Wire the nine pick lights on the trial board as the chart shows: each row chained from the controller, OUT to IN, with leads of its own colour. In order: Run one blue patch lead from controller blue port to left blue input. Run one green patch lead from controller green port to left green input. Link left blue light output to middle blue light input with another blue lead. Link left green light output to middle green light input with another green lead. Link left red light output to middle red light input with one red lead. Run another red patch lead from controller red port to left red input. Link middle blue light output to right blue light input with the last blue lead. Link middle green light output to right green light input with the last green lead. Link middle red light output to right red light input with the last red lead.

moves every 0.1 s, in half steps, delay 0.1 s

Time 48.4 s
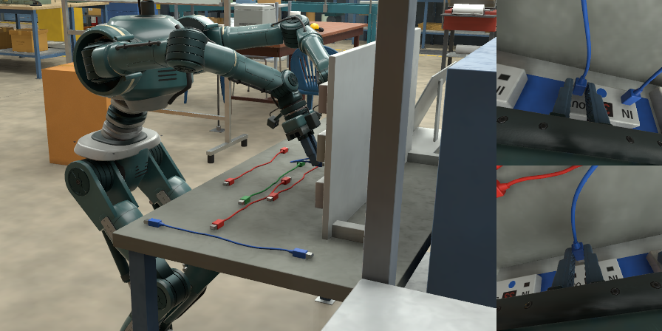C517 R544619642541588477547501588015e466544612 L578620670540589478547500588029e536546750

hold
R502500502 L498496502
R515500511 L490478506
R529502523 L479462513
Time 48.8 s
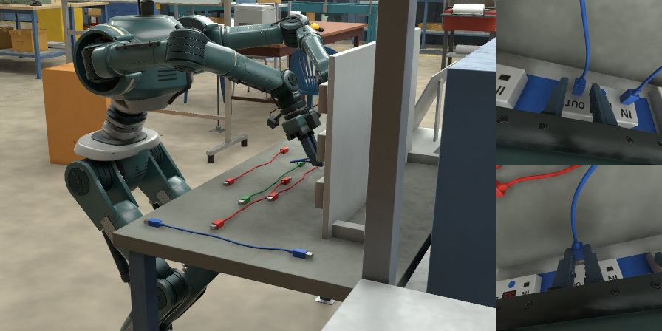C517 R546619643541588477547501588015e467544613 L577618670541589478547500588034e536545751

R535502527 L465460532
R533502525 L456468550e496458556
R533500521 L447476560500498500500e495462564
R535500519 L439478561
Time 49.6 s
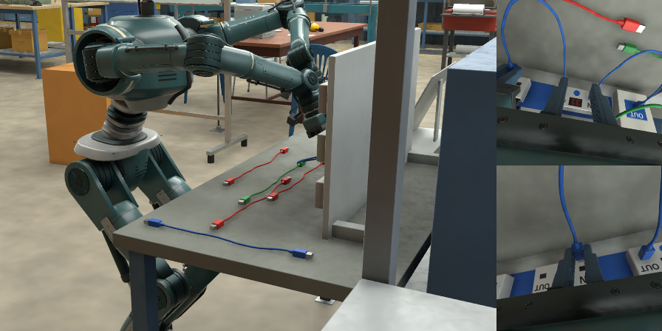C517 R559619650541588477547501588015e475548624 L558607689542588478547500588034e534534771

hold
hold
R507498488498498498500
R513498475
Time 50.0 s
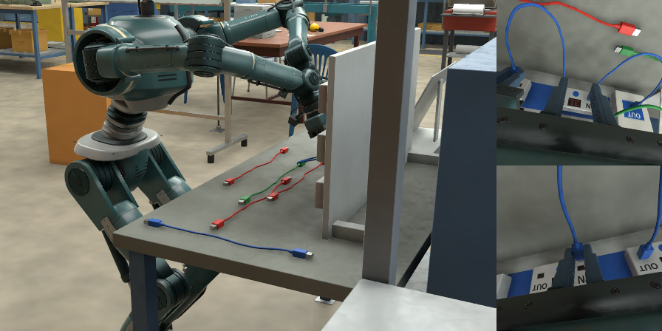C517 R559619650542588477546501589015e476549625 L557607689541588478547500588034e534533773

R517500475
R517500485500500498500
R518500493
R518500491
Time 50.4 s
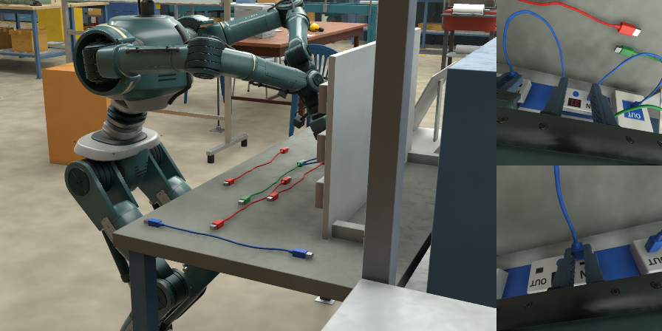C517 R563619646543587477546501589015e476550625 L557607689541588478547500588034e534533773

R520500489
R520500489
R521500487 L500502500
R523500487 L500502500
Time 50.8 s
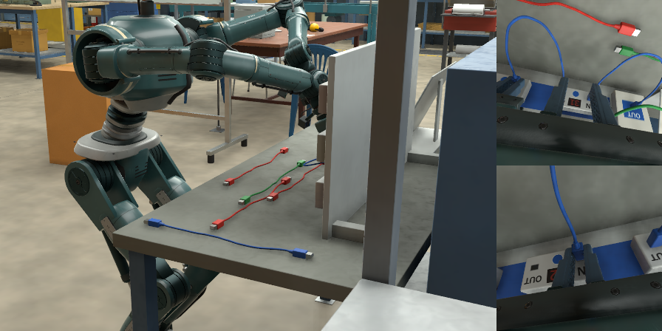C517 R566619645542588477546501589015e477551627 L557607689542588478547500588034e534533773

R521500487
R514500491
R506500496498500496500
R496500500
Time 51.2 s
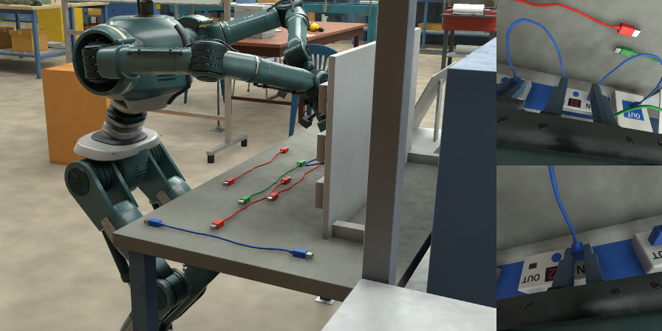C517 R567619644542588477546501589015e477552628 L557607689541588478547500588034e534534773

hold
R496500502
hold
hold
R496500500500500500519
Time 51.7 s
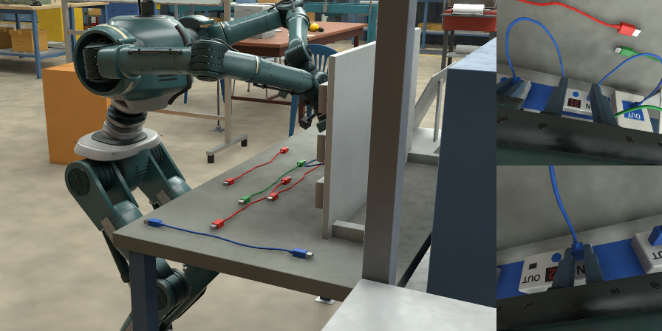C517 R567619644543587477546501589015e477551627 L557607689541588478547500588034e534534773

hold
hold
hold
hold
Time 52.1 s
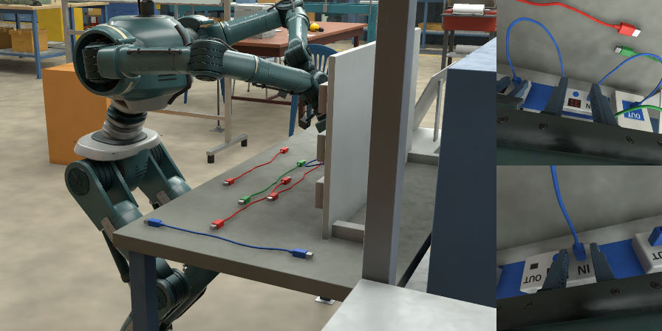C517 R566619644543587477546501589034e477551627 L557607689541588478547500588034e534534773

hold
R490488504500502502500 L498504502500492500500
R474464507500504502500e489464488 L492510506500478500500
R460460500500514500500 L487514515500468500500
R447482482500528500500 L487516521500464498500
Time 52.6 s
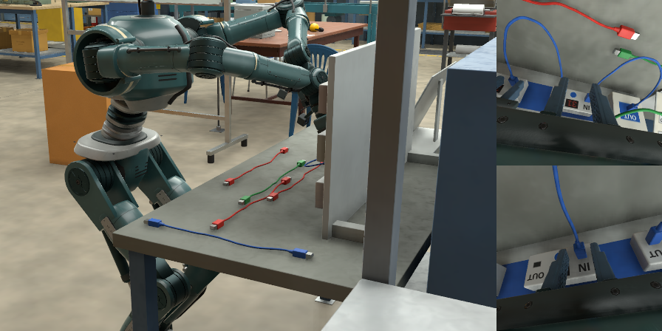C517 R563614645542587475548502588034e475546624 L556609690543588482537500593034e534534770

R443506470500536500500 L487518523500464500500
R445512466500538500500 L489516522500464500500
R445512468502538500500 L489514524500464500500
R443510470502538500500 L489516522500464500500
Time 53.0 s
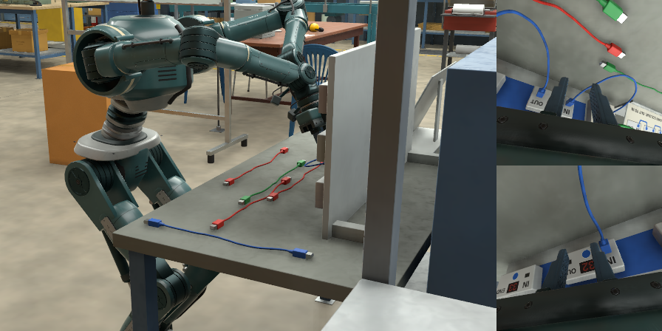C517 R552615640536587467566501575034e472543621 L554612694547588493515500599034e535534768

R443512470500538502500 L489516520500464500500e501500480
R443512472500538502500 L491516518500464500500
R443512474500538502500 L491514518500464500500
R443512478500538500500 L489514516500464502500
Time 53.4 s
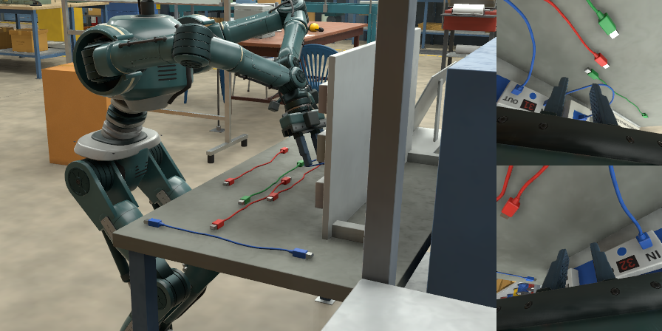C517 R540617634526587459584500554034e469542616 L551615699547588505489500599034e535535764

R445510480500538500500 L489514513500466500500
R445510480500538500500 L489516513500466500500
R445510482500538502500 L486516511500464500500
R445512486502538502500 L486514509500464502500
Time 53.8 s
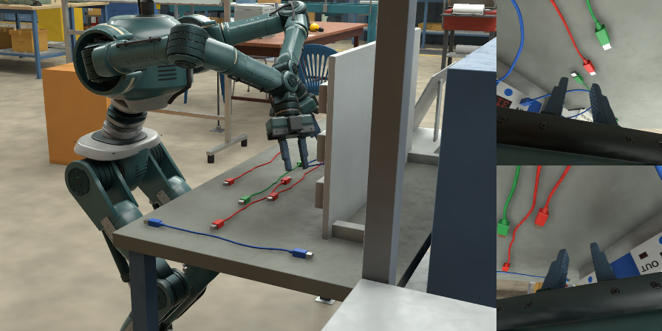C517 R529619629514587453596500529034e466542613 L549618702544588517464500593034e536537760

R445512488502538500500 L484514507500464500500
R448512490500540500500 L484514505500464500500
R448510492500538502500 L482516503500464500500
R448510492500538502500 L482516501500464500500
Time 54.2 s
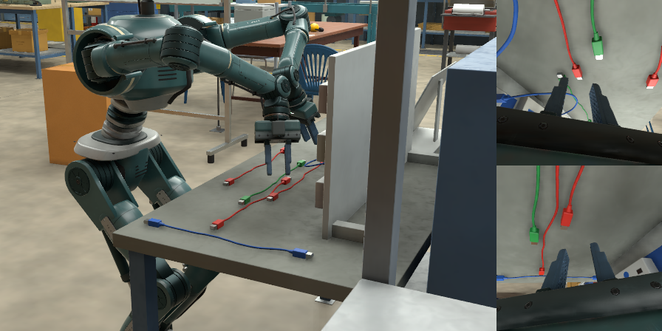C517 R517621626501588452600499501034e463543610 L546621703538588528440500580034e536540755

R448512492500538500500 L480516499500466500500
R448512494500538500500e487502489 L480516501500466500500e499510478
R448512496502538500500e485500487 L478516499500464500500
R448512496502538500500 L476516499500464500500
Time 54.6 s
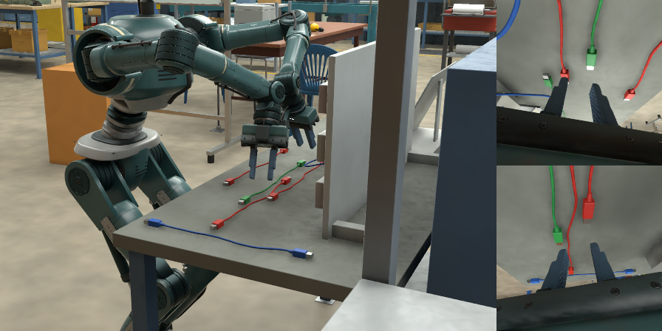C517 R505624625486588454595500470034e460544606 L541625704529588538420500560034e536543749

R458510496500530502500 L482512499500472500500
R478504497500516502500 L492506500
hold
hold
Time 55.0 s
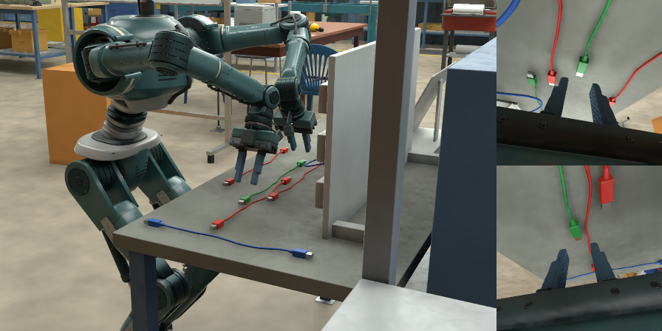C517 R498625624478588458589500454034e458544604 L538627703522588542411500546034e536545748

hold
hold
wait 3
R500524500 L500524502
R500548500 L502546502
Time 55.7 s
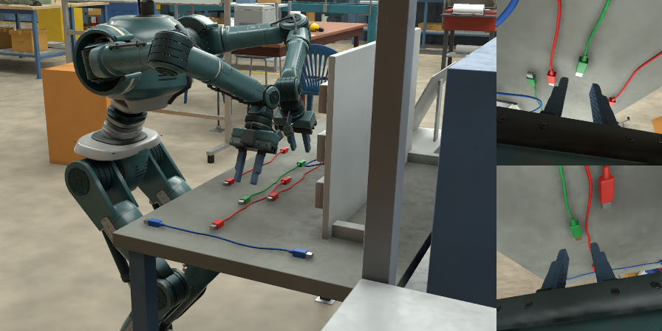C517 R498626624478588458589500454034e458544604 L538627703522588542411501546034e536545748

R500552500 L502550502
R500542500 L500538500498502500500
R498528502 L500526500
R500518500 L500516500
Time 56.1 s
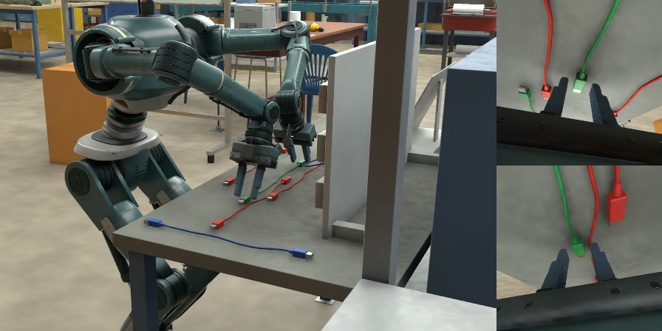C517 R498636624478588458589500454034e460551605 L538637704522588541412501547034e536551746

hold
L500502500
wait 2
R500506500500500500467 L500500500500500500466
hold
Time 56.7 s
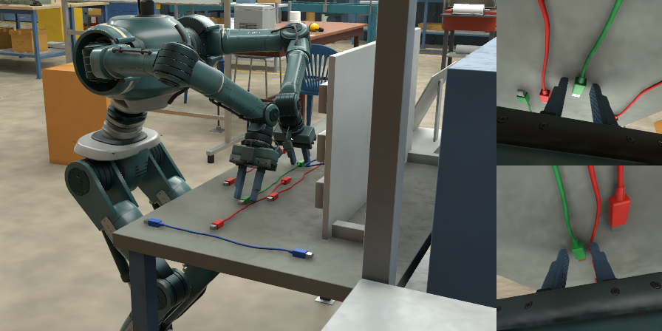C517 R498636624478588457589500454033e460551605 L538638704522588541412501547034e536552746

hold
hold
hold
hold
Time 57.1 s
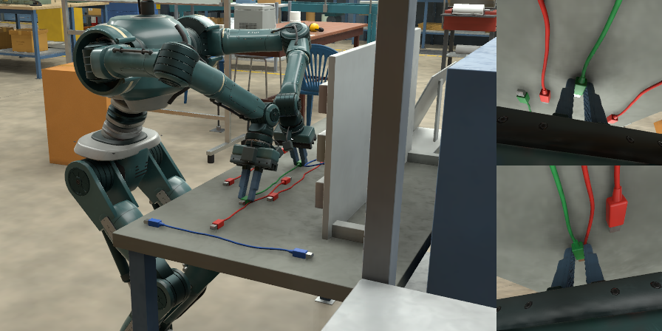C517 R498636624479588457589499454015e461551605 L538638704522588541412501547015e536552746

R496502500502496502500 L500496498500502500500
R498482500502484502500 L502478498500516500500
R504460500502470502500 L506460496500530500500
R516448503500462500500 L516452493500538500500
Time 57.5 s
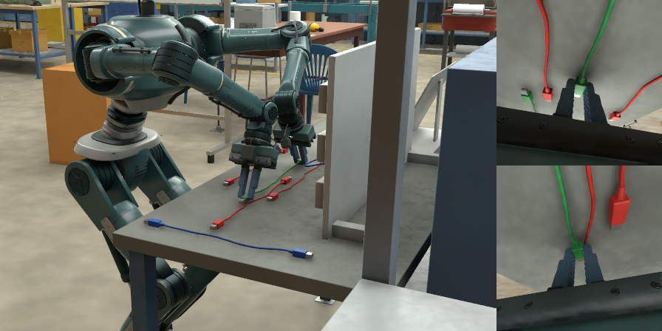C517 R498633624483588456593500464015e459548604 L539634703527589538417501556015e536548748

R526450507500460500500 L524454489502540500500
R534456509500460500500 L531458485502540500500
R538460510500460500500 L533458481502538500500
R539462512500460500500 L533460481500538500500
